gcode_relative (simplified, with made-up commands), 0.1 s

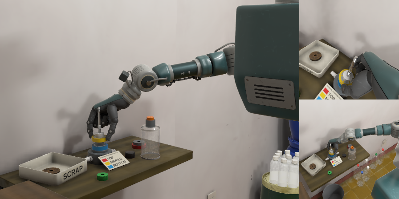R 593 91 82, -14 38 -92, 92 39 2, 27, tips 15 18 124, 15 74 125, 6 45 63, -10 42 56, -22 42 51. Base. Camera -334 798 412, 70 -69 -19, -70 -71 0

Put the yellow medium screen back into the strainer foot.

G91 G1 X0.0 Y0.3 Z-1.5 A0.0 B0.0 C0.0 S13.2
M100 (thumb) 0.0 -6.1 1.0
M100 (index) 0.0 6.1 1.0
